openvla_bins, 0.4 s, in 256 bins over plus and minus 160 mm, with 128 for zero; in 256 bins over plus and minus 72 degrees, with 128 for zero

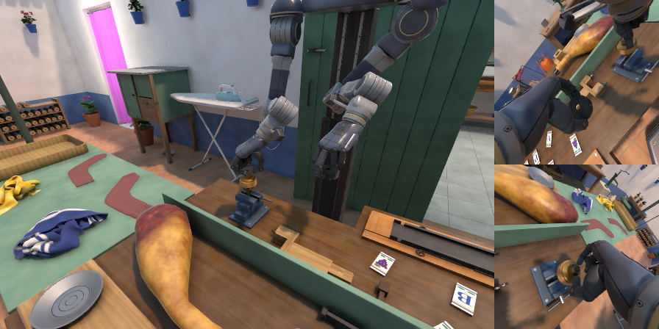R 4 34 767, 4 88 47, -100 4 0, 14, tips 12 27 106, 18 66 108, 6 44 64, -10 42 57, -22 41 51. L 229 14 645, 4 89 46, 84 -28 47, 52, tips 15 -12 124, 23 -79 125, 6 -79 125, -10 -43 56, -22 -42 51. Base. Camera 555, -4 -88 -46

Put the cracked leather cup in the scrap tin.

127 121 125 128 127 127 65 131 124 129 128 131 128 128 128 134 128 127 131 128 127 132 128 128 128 128 128 128 98 128 128 128 128 128 128 128 128 128 128 128 128 128 128 128 128 128 128
